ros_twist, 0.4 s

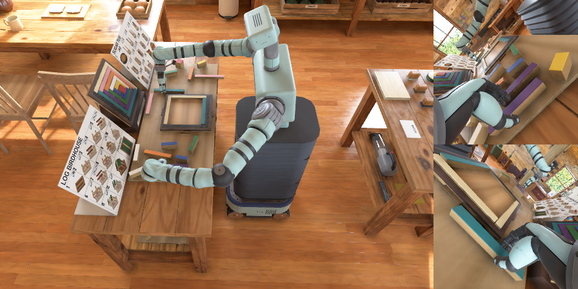R 606 -246 833, 0 0 -100, 1 100 0, 15, tips 13 24 104, 18 51 105, 3 52 105. L 525 330 855, 0 0 -100, 0 100 0, 30, tips 12 -18 105, 17 -60 105, 3 -61 106. Base. Camera 256 1052 2048, 2 -60 -80, -100 -3 -1

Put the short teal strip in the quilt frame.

right_twist: {linear: {x: -0.022, y: 0.049, z: 0.109}, angular: {x: 0.00, y: 0.00, z: 0.00}}
right_gripper: {position: 0.000}
right_thumb: {thumb_x: 0.000, thumb_y: 0.000, thumb_z: 0.000}
right_index: {index_x: -0.001, index_y: -0.002, index_z: -0.001}
right_middle: {middle_x: 0.000, middle_y: 0.000, middle_z: 0.000}
left_twist: {linear: {x: 0.000, y: 0.000, z: 0.000}, angular: {x: 0.00, y: 0.00, z: 0.00}}
left_gripper: {position: 0.031}
left_thumb: {thumb_x: 0.000, thumb_y: 0.000, thumb_z: 0.000}
left_index: {index_x: 0.000, index_y: 0.000, index_z: 0.000}
left_middle: {middle_x: 0.000, middle_y: 0.000, middle_z: 0.000}
cmd_vel: {linear: {x: 0.000, y: 0.000}, angular: {z: 0.000}}
